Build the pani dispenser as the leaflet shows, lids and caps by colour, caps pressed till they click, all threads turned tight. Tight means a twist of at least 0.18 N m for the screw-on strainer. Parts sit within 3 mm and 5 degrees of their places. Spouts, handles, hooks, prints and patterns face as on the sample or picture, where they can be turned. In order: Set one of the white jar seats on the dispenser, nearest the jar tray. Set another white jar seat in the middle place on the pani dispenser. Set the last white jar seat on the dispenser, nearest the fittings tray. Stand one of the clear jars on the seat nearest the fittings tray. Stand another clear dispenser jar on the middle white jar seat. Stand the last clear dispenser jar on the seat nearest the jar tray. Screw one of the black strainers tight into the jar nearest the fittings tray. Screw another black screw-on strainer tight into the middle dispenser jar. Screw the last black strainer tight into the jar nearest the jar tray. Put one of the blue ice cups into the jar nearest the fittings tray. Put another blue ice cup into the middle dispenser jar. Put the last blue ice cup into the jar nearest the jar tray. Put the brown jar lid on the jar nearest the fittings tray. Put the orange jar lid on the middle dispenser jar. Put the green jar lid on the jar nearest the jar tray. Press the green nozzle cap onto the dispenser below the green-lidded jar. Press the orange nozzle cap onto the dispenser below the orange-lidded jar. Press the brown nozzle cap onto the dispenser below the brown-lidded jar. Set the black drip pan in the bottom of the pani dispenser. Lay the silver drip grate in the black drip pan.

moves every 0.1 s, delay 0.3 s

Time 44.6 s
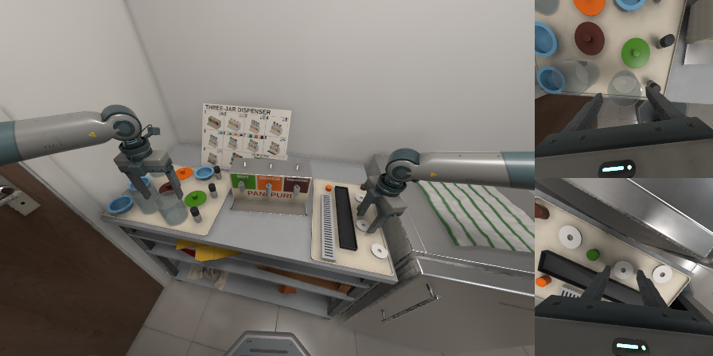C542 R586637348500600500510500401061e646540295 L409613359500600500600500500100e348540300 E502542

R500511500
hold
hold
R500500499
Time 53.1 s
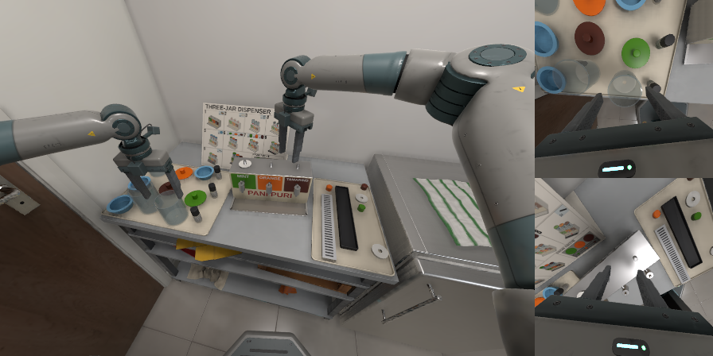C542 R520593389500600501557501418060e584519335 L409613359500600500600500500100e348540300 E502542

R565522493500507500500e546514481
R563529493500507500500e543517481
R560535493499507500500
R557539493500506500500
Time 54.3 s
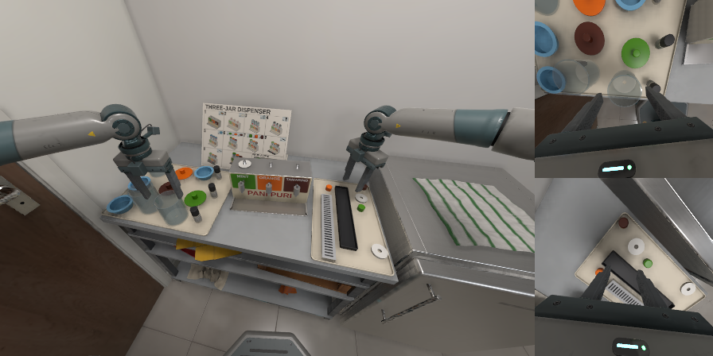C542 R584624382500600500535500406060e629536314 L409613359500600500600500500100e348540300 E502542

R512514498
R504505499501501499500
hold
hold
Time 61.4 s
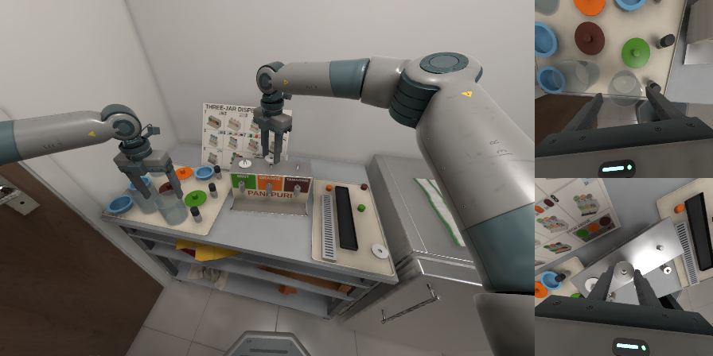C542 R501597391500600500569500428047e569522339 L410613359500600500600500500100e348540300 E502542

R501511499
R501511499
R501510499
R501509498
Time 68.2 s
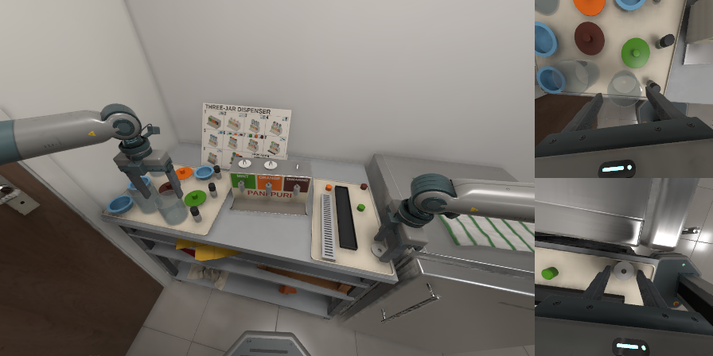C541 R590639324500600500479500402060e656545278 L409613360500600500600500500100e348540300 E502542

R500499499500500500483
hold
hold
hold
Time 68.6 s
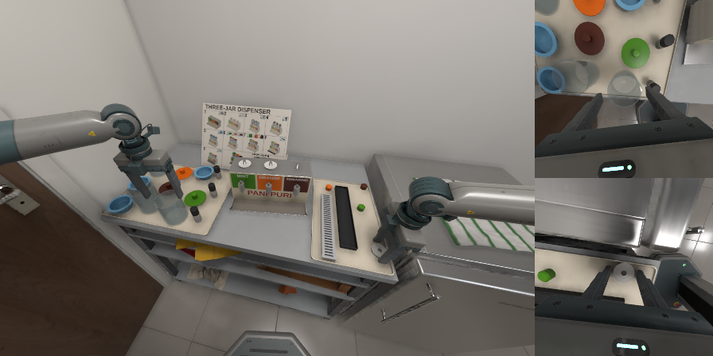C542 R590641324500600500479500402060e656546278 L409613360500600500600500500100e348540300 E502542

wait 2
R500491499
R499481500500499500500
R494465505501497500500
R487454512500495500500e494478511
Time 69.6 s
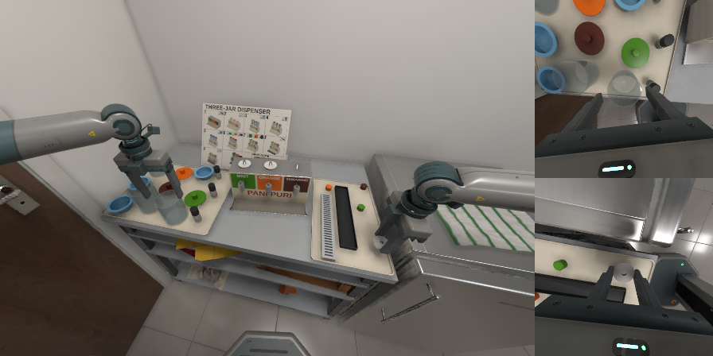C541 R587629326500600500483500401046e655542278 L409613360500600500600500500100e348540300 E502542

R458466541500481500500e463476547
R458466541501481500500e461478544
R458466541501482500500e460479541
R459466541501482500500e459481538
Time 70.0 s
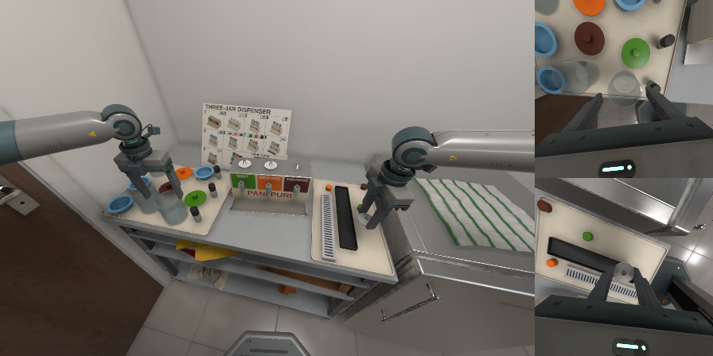C542 R574616340500600500503500400046e646532293 L409613359500600500600500500100e348540300 E502542

R459466541500482501500e457483536
R459467541500482501500e456485534
R458469542501481500500e453487533
R457471543501481500500e451490532
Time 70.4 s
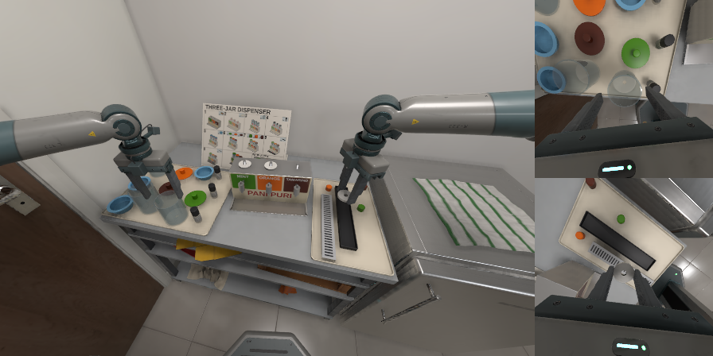C542 R559605355500600500526500403046e632524308 L409613359500600500600500500100e348540300 E502542

R456476543501480500500e448494532
R455481544501481500500e446498531
R456492543501481500500e446505530
R460503540501482500500e449511527
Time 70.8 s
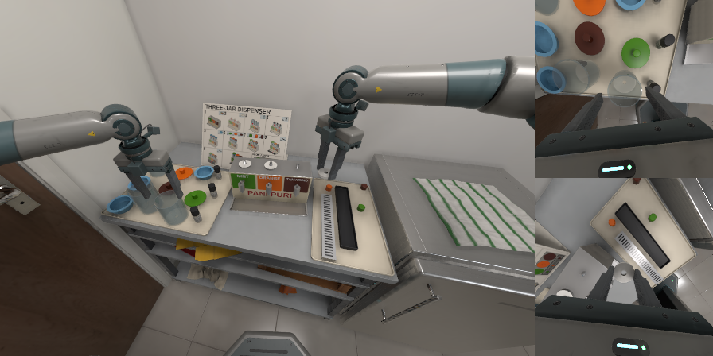C542 R544594370500600499547499412046e616519320 L409613359500600500600500500100e348540300 E502542

R472514529501487500500
R484518517501492501500
R495514507
R500506501501499501500
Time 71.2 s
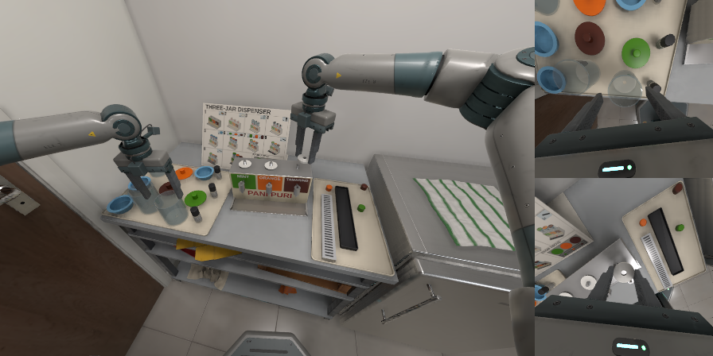C542 R529592385500600499566499425046e597519330 L409613359500600500600500500100e348540300 E502542

hold
hold
hold
hold
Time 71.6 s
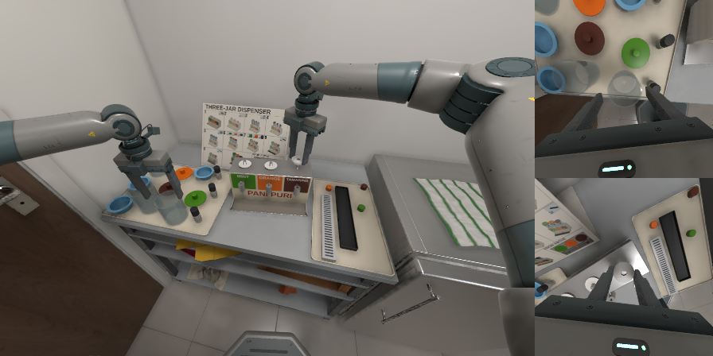C542 R526596388499600500570500428046e592523334 L409613359500600500600500500100e348540300 E502542

hold
R502499499
R502499498
hold
hold
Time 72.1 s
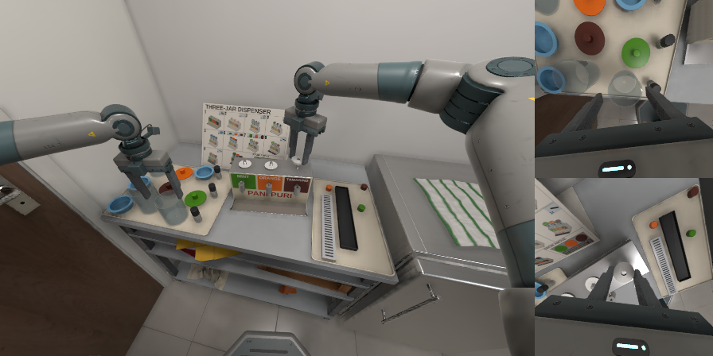C542 R526596388500600500570500428046e592523333 L409613359500600500600500500100e348540300 E502542

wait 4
R502501499
R502503499
R502506499
R501508499
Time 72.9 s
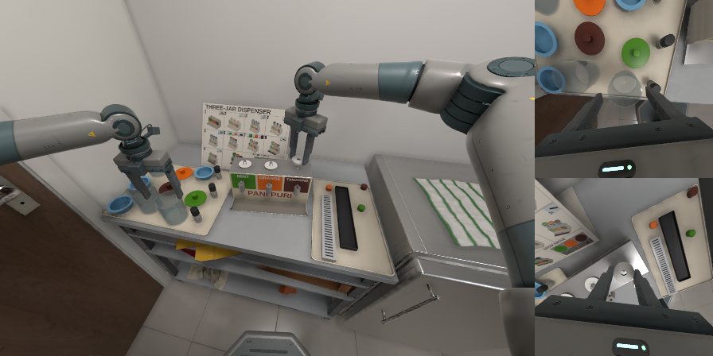C542 R527596388500600500569500428046e593523333 L409613359500600500600500500100e348540300 E502542

R501510499
R501511499
R501512499
R501512499
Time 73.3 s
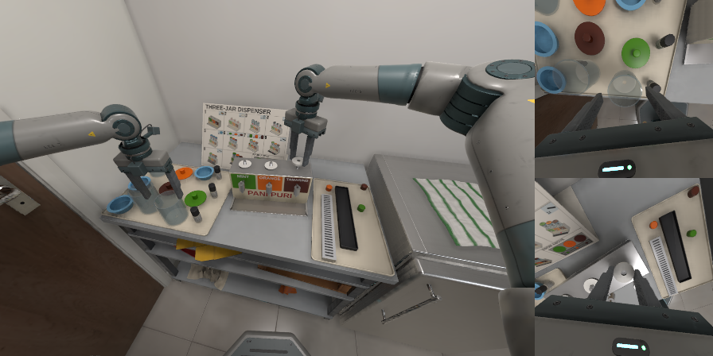C542 R527598388500600500569500428046e593524334 L409613359500600500600500500100e348540300 E502542

R501511499
R501509499
hold
R501502498
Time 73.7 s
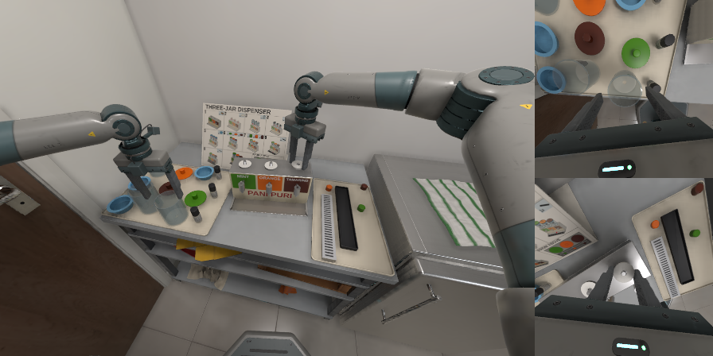C542 R527602388500600500569500428046e593527334 L409613359500600500600500500100e348540300 E502542

hold
hold
hold
R501500499500500500514
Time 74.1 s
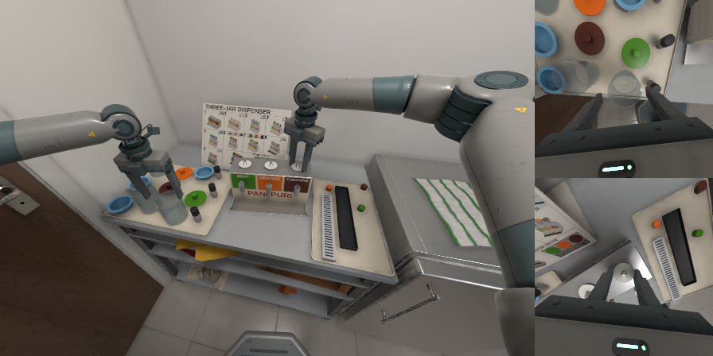C542 R527605388500600500569500428046e593528334 L409613359500600500600500500100e348540300 E502542

hold
hold
hold
hold
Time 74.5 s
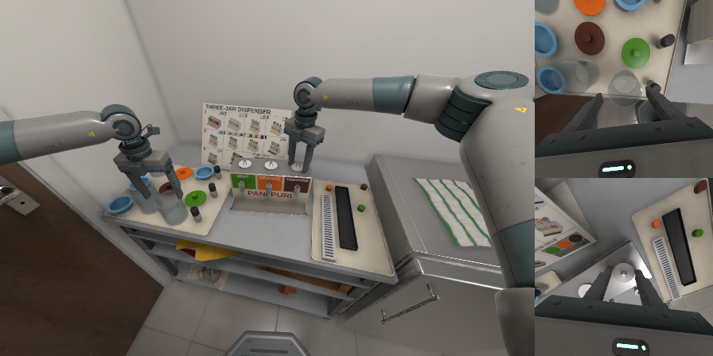C542 R527605388500600500569500428060e593528334 L409613359500600500600500500100e348540300 E502542

hold
R502491499 L501498500
R505482498500499500497 L502498500
R517471494501496500500 L502498500
R531468489500492500497
R546478485500488500500e537490481
R555496481500486500497e545500478
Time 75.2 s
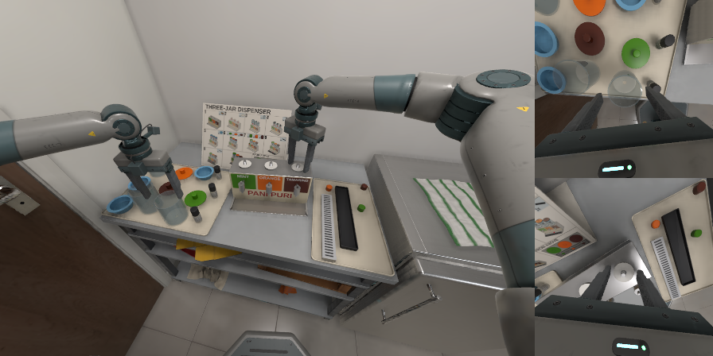C542 R527603388500600500570500428057e593527334 L409613359500600500600500500100e348540300 E502542

R558514481500485500500e548510477
R558525481500485500500e547518477
R555533482499486500500e542521478
R553537482499487499495
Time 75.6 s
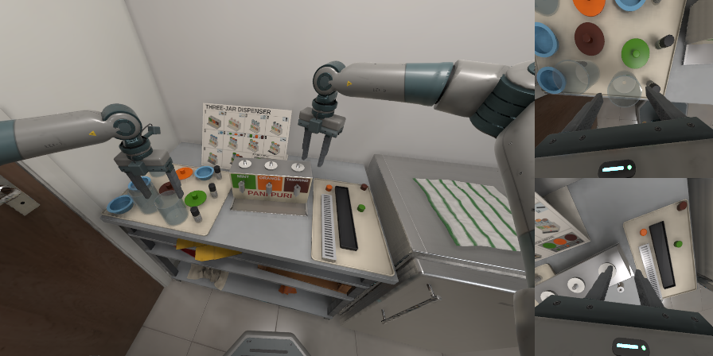C542 R541595384500600500578500437051e606523328 L410613360500600500600500500100e349540300 E502542

R551538483500487499500
R551539483500487500497
R551539483500487500500
R550540483500487500500
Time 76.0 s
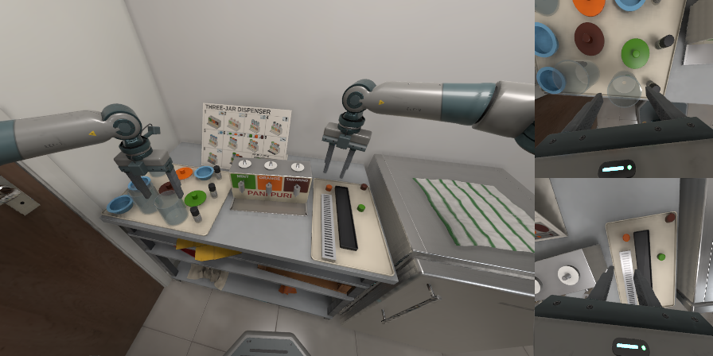C542 R560606377500600500588500452046e622529319 L410613360500600500600500500100e348540300 E502542

R548539484500487500500
R544538485500489500497
R534532488500491500500e516515483
R522524492
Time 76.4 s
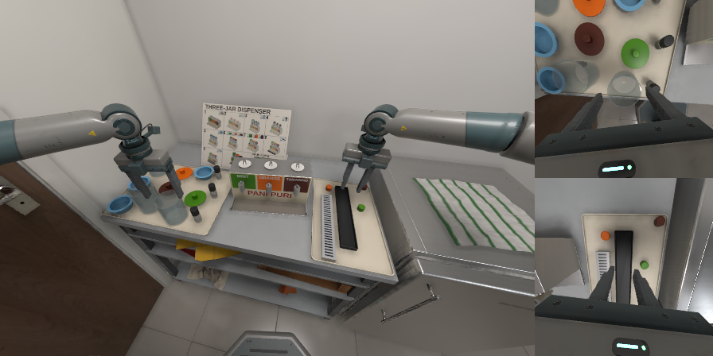C542 R578620372500600500594500467043e634538309 L409613360500600500600500500100e348540300 E502542

R511513496500497499500
R504505498
hold
hold
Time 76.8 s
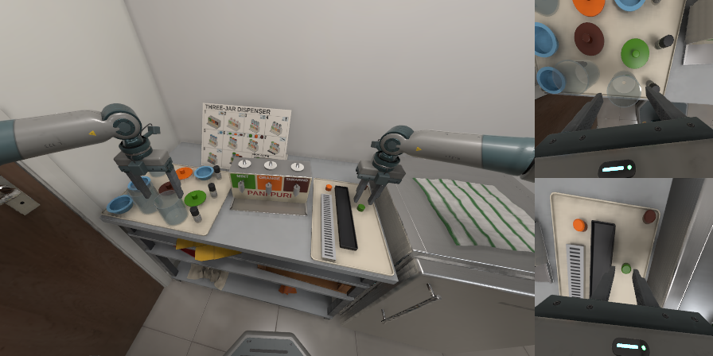C542 R591632368499600500598501478040e641544302 L409613360500600500600500500100e348540300 E502542

hold
hold
hold
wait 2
R499499499
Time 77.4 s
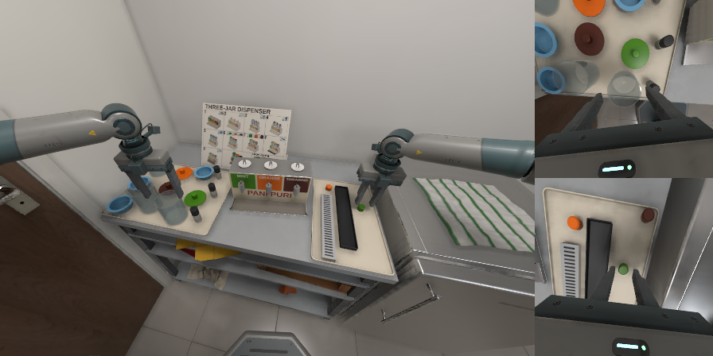C542 R592634367500600500598500479040e642545302 L410613360500600500600500500100e348540300 E502542

hold
hold
R499499500
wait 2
L500505499
L501512499
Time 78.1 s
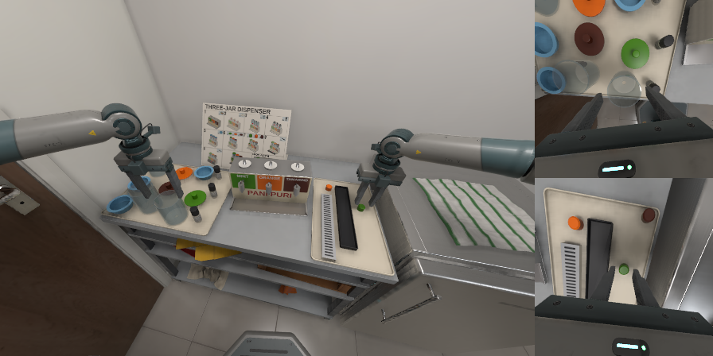C542 R591633367500600500598500479040e642545302 L409613360500600500600500500100e348540300 E502542

L500522499
L500527499e502507504
L500525498
L500517499
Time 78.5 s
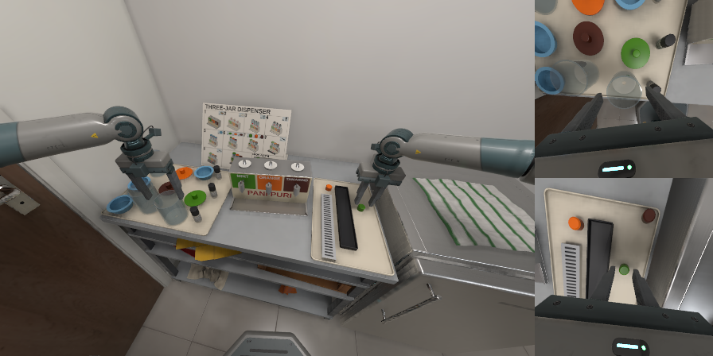C542 R591633367500600500598500479040e641545302 L410615360500600500600500500100e348541301 E502542

L500508499
L501503499
hold
L500499499500500500481
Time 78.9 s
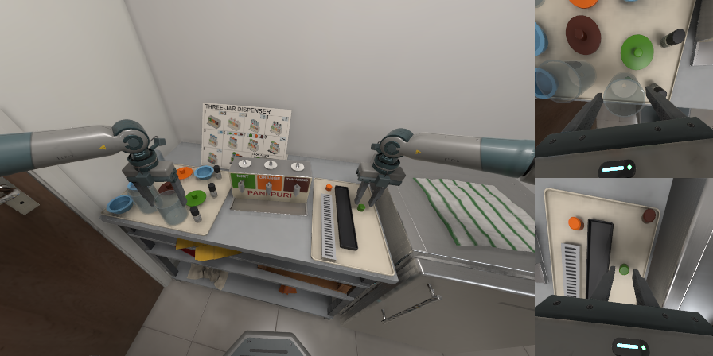C542 R591633367500600500598500479040e642545302 L410623360500600500600500500100e348543301 E502542

L500499499
hold
hold
hold
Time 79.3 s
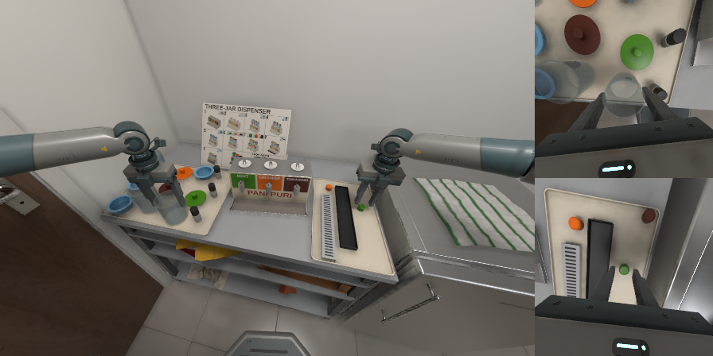C542 R591633367500600500598500479040e641545302 L410624360500600500600500500085e349543301 E502542

hold
L501491499
L503480500
L509463501
L518450503500501500500
L528443505
L538444508e525470526
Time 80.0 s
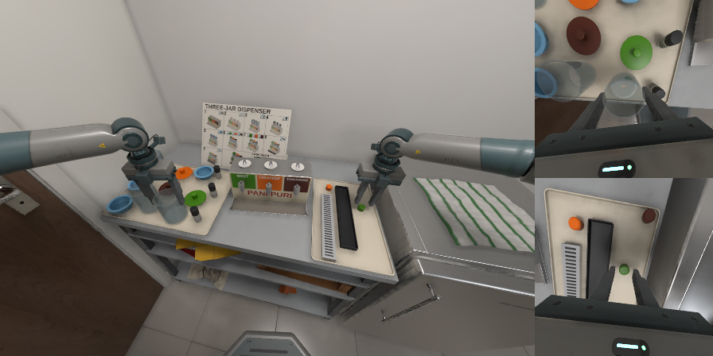C542 R591633367500600500598500479040e642545302 L410620360500600500600500500085e349542301 E502542

L547451510
L554459511500501500500
L558465512
L560467513500502500500
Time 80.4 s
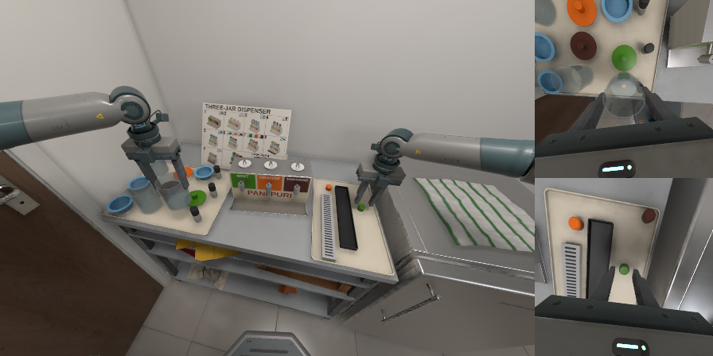C542 R591633367500600500598500479040e642545302 L420602362500600500600500499085e353535306 E502542

L561468513e549476535
L561469512e551476532
L562473513501501500500e553479530
R500499498 L563477513e556483529
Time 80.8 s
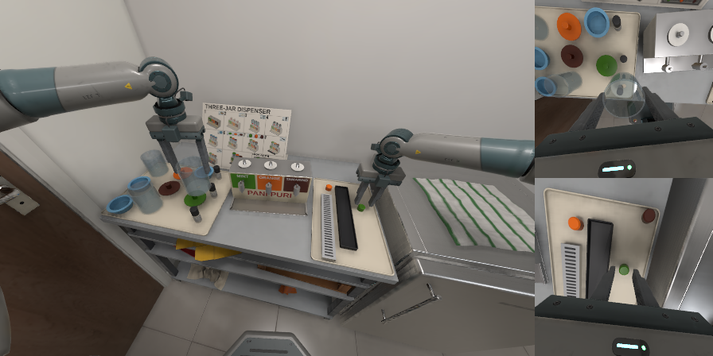C542 R591634367500600500598500479040e641545302 L441589366500600500600500498085e367526319 E502542

L564482514500502499500e559487528
L565485515500502499500
L565487515
L566488515501502500500
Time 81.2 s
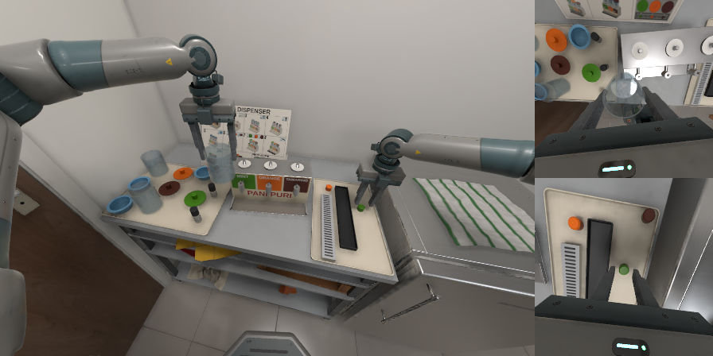C542 R591634367500600500598500479040e641545302 L463580371499600500600501497085e386518329 E502542

L566490515
L566491516501502499500e569497514
L565495517501502499500e571500511
L564498517501502499500e572504508
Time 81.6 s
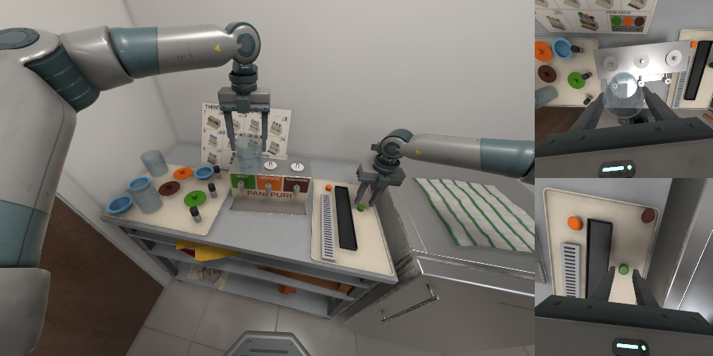C542 R591634367500600500598500479040e641545302 L486576377499600499600501494085e408515338 E502542

L563504517501503500500e573510505
L559508517e571512501
L546510514501502500500e557514499
L530511510
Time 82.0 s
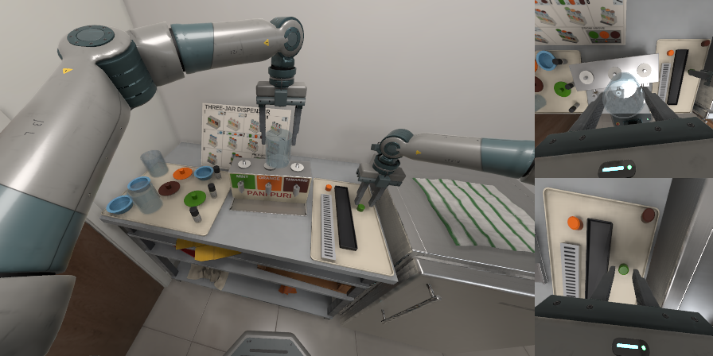C542 R591634367500600500598500479040e641545302 L509575383500600499600500492085e432514342 E502542

L514507505502501499500
hold
hold
hold
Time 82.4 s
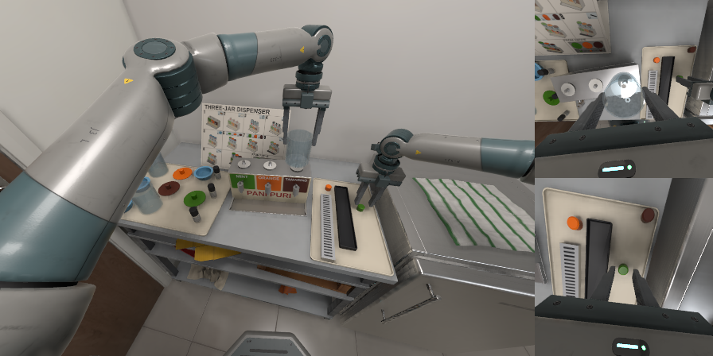C542 R591634367500600500598500479040e641545302 L525578387499600499599501490085e453518342 E502542

hold
hold
hold
L498499499
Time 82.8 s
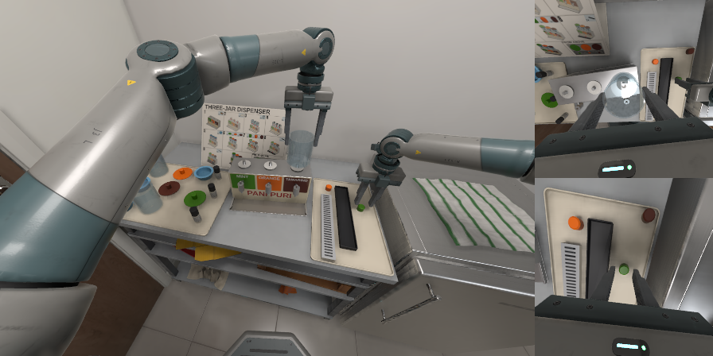C542 R591634367500600500598500479040e641545302 L526579388500600500599500489085e454519342 E502542

L497499499
hold
hold
hold
hold
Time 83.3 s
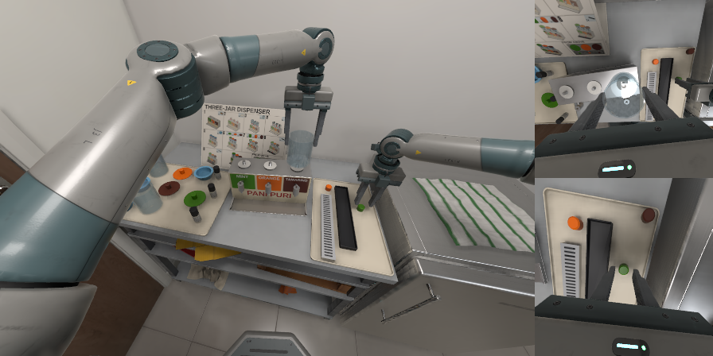C542 R591634367500600500598500479040e641545302 L526579388500600500599500489085e454519342 E502542

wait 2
L498500499
L498502499
L498505499
L499507499
L499509499
L499510498
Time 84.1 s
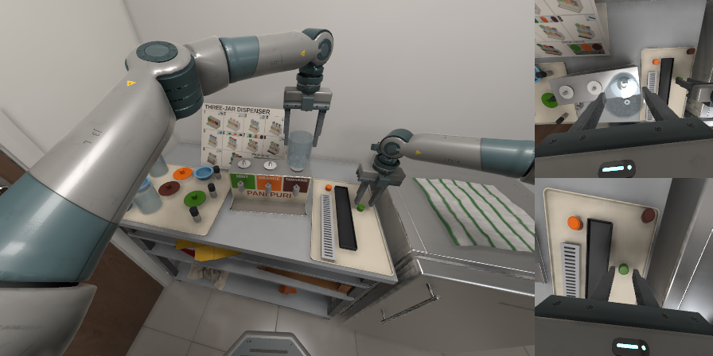C542 R591634367500600500598500479040e641545302 L525580388500600500599500489085e453519342 E502542

L499511498
L499509498
L499506499
hold
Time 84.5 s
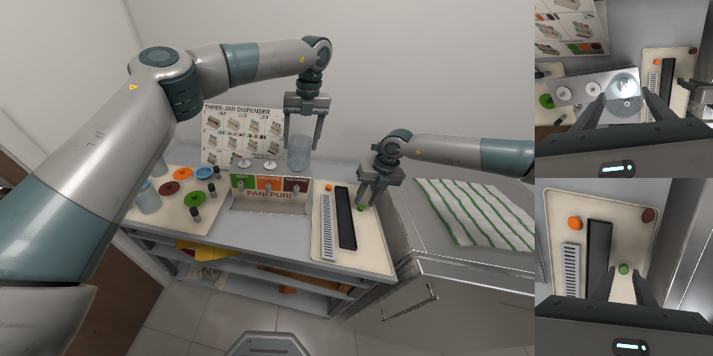C542 R591634367500600500598500479040e641545302 L526583388500600500599500489085e453521343 E502542

hold
hold
L498499498500500500514
hold
hold
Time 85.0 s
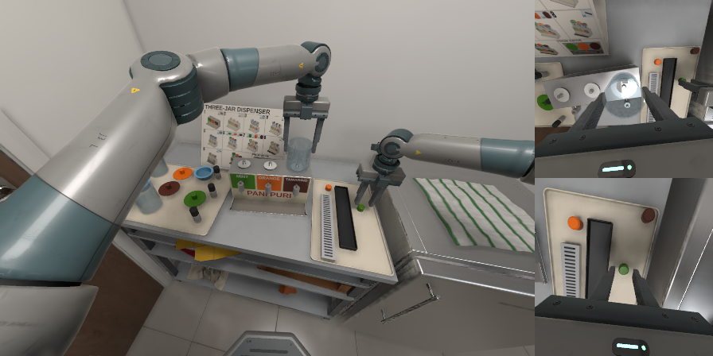C542 R591634367500600500598500479040e641545302 L526586388500600500599500489085e453522343 E502542

L499499499
hold
hold
hold
L499491499
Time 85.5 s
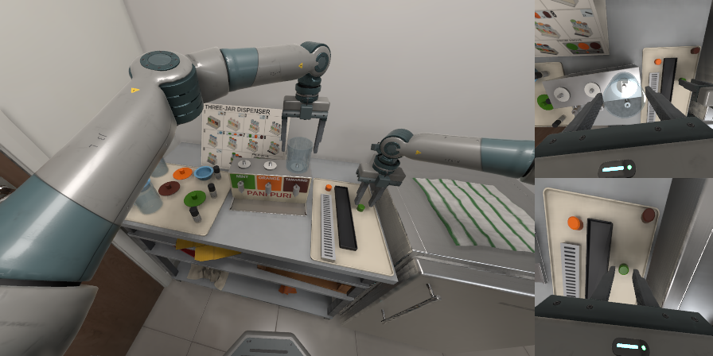C542 R591634367500600500598500479040e641545302 L525586388500600500599500489099e452522343 E502542

L499481499
L499463498
L497449498
L488442497500499500500
L475446496500498500500
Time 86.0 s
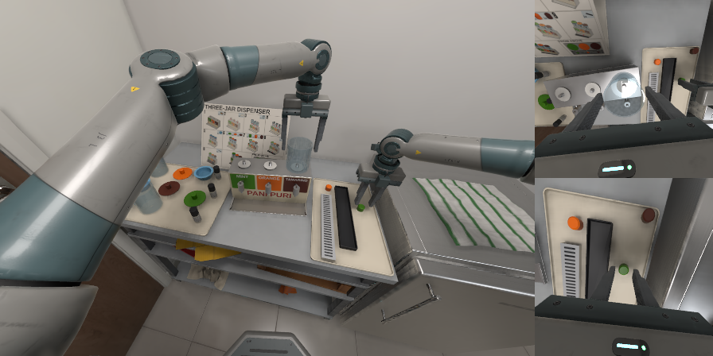C542 R591634367500600500598500479040e641545302 L526583388500600500599500489099e453521343 E502542

L457462494500496500500
L442479493500494500500
L434494492499493500500e436493499
L432503492499493500500e434498497
